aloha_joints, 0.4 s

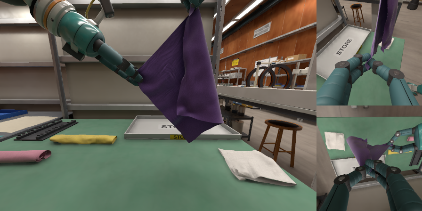R joints 116 49 -59 79 108 -105 -27, 473 -74 399, 14 17 -98, -1 99 17, 0, tips 0 -4 146, 12 0 147, -12 3 148. L joints 81 71 -59 118 -82 41 -97, 474 51 246, 34 -73 -60, -93 -36 -9, 0, tips 0 4 146, 12 -5 148, -12 -3 147. Torso joints 483. Base. Head 0 12. Camera 201 0 233, 98 0 -20, 0 -100 0
[1.417, 1.245, -1.029, 2.054, -1.437, 0.719, -1.692, 0.00, 0.000, 0.004, 0.146, 0.012, -0.005, 0.148, -0.012, -0.003, 0.147, 2.024, 0.856, -1.032, 1.381, 1.883, -1.830, -0.470, 0.00, 0.000, -0.004, 0.146, 0.012, 0.000, 0.147, -0.012, 0.003, 0.148, 0.483, 0.000, 0.000, 0.000, -0.001, 0.202]

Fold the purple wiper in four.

[1.504, 1.238, -1.030, 2.009, -1.351, 0.901, -1.764, 0.00, 0.000, -0.008, 0.140, 0.012, 0.006, 0.143, -0.012, 0.007, 0.142, 2.025, 0.905, -1.081, 1.440, 1.919, -1.792, -0.744, 0.00, 0.000, 0.006, 0.141, 0.012, -0.007, 0.143, -0.012, -0.008, 0.143, 0.483, 0.000, 0.000, 0.000, -0.001, 0.202]
